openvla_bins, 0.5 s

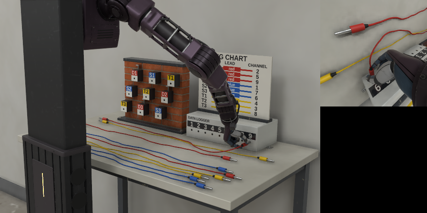R 316 144 1782, 79 53 30, -59 52 62, 12, tips 13 22 104, 13 57 105, 5 36 62, -8 34 55, -17 32 50. Base. Camera 561, 0 -98 -22

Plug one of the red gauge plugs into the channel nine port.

128 128 128 128 128 128 9 128 133 128 129 123 128 128 128 128 128 128 128 128 128 128 128 128 128
